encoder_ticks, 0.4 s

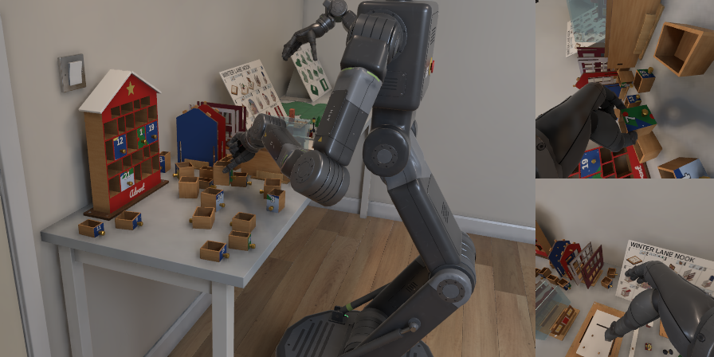R joints 3 61 34 99 90 -89 11, 381 -461 338, 0 50 -86, 100 0 0, 96, tips 15 -12 123, 21 106 124, 4 106 125, -13 107 122, -28 104 102. L joints 8 37 -42 120 14 -45 -37, 406 102 89, 70 14 -70, -19 98 0, 24, tips 15 -18 124, 14 -71 125, 7 -44 68, -10 -40 61, -21 -40 55. Torso joints 375. Base. Camera -179 1388 587, 32 -88 -35, -94 -35 3
2082,2740,2430,3179,3070,1033,2173,96,15,-12,123,21,106,124,4,106,125,-13,107,122,-28,104,102,2139,2466,1565,3416,2205,1539,1624,24,15,-18,124,14,-71,125,7,-44,68,-10,-40,61,-21,-40,55,375,0,0,2048

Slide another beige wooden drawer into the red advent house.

2082,2740,2431,3177,3070,1033,2171,96,15,-12,123,21,106,124,4,106,125,-13,107,122,-28,104,102,2313,2657,1571,3383,2533,1616,1513,10,17,-43,118,18,-47,118,7,-44,65,-10,-41,57,-21,-41,52,375,0,0,2048
